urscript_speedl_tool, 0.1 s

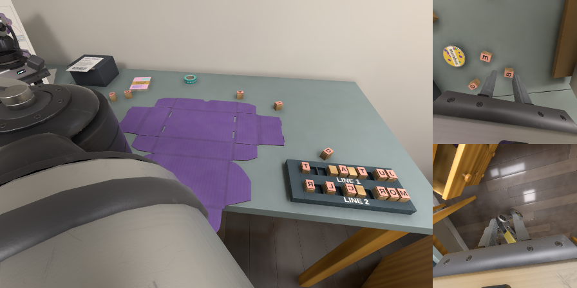R 403 274 -246, 0 100 0, -12 0 -99, 34. L -497 331 476, 1 100 0, -46 0 -89, 34. Base. Head 54 46. Camera 387, 0 72 70, 100 0 0

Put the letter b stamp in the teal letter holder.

speedl(in_tool([0.000, 0.000, 0.000, 0.00, 0.00, 0.00]), a=5) # right
rq_move(177) # right
speedl(in_tool([-0.009, 0.024, 0.026, 0.00, 0.00, 0.00]), a=5) # left
rq_move(177) # left
set_base([0.000, 0.000, 0.00])
set_head([0.00, 0.00])
